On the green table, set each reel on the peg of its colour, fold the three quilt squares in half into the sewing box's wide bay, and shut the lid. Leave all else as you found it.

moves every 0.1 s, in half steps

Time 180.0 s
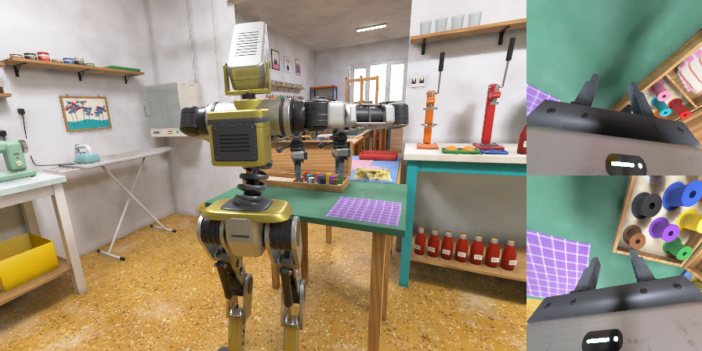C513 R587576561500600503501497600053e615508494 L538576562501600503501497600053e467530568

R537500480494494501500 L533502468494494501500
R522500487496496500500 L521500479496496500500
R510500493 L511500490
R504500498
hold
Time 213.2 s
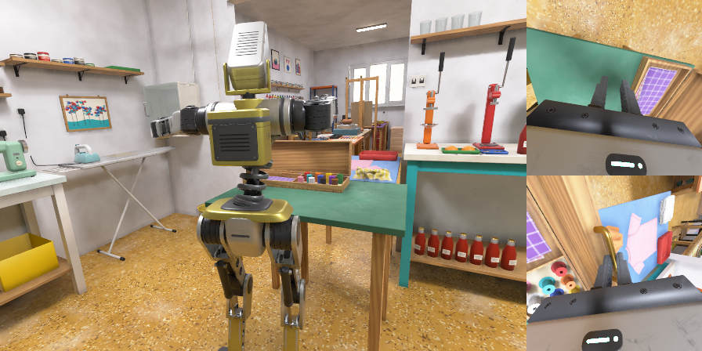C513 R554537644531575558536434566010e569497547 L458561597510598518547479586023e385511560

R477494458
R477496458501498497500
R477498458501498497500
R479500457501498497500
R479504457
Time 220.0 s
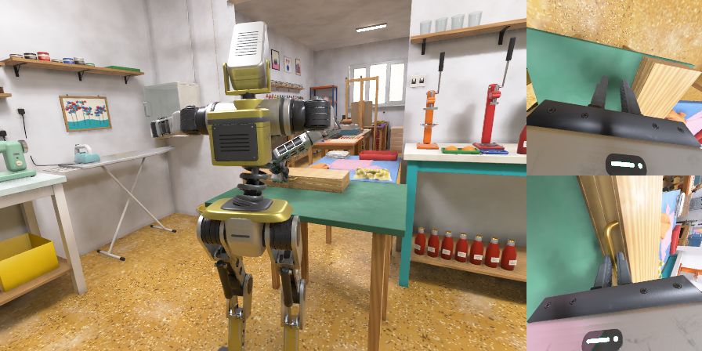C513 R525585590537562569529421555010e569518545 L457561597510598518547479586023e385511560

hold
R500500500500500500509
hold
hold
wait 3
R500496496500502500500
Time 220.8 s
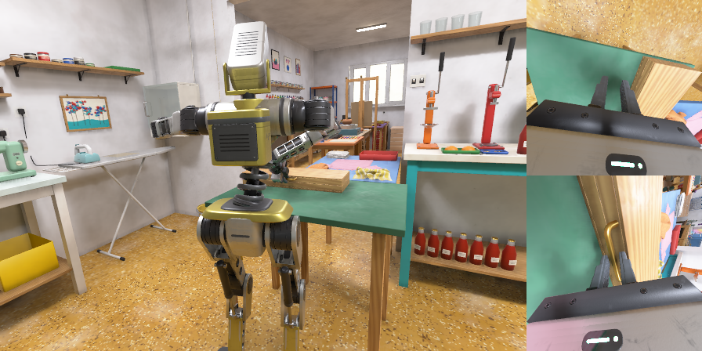C513 R525585590537562569529421554019e569518545 L457561597510598518547479586023e385511560

R497490490500502500503
R492484484e492484506
R488476477500500500513e487470511
R487470469496502502500e491468509
R486468467491502504515
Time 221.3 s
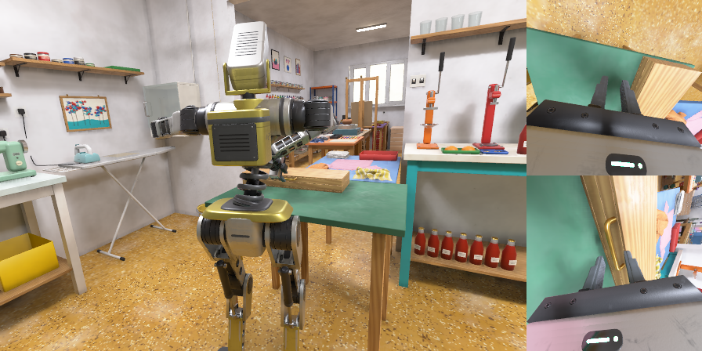C513 R523579583537563568530423556048e567513547 L457561597510598518547479586023e385511560

R488466468489500505500e504468503
R492466466489500505511e502456504
R493466463485500510500e510462497
R494468461479500512509
R496470460477500512500
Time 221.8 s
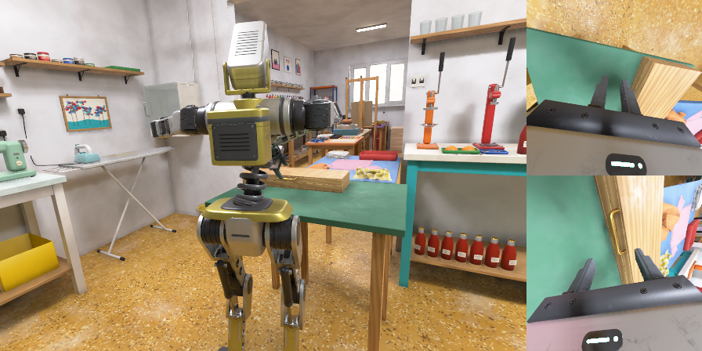C513 R521570573531576557536435566070e571504546 L458561597510598518547479586023e385511560

R497470462479502511508
R496472464480502510500
R497476468482500509500
R499482476487500506500
R499488485494500505500
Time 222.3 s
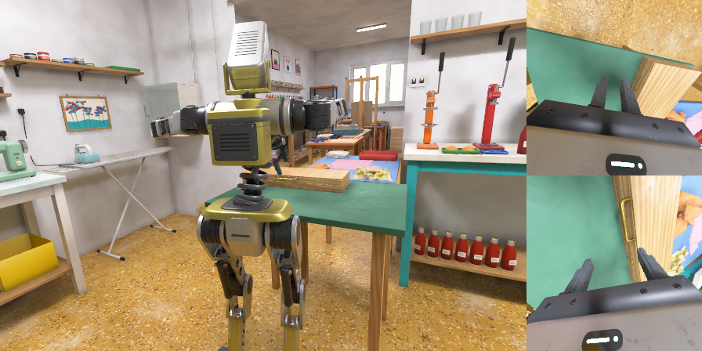C513 R520563565525586545541449575078e576500544 L457561597510598518547479586023e385511560

R499494494496500502500
R499498498498500501503
hold
hold
hold
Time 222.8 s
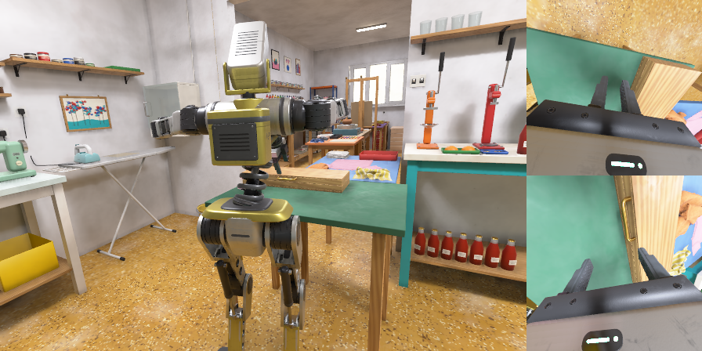C513 R520562564524587544542450576081e577500543 L457561597510598518547479586023e385511560

hold
hold
hold
hold
hold
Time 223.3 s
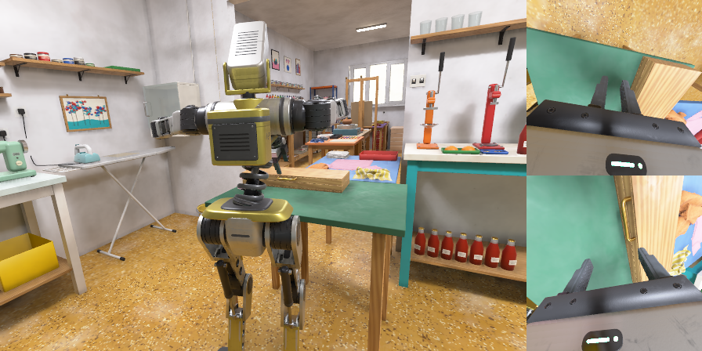C513 R520563564524587544542450576081e577500543 L457561597510598518547479586023e385511560

done
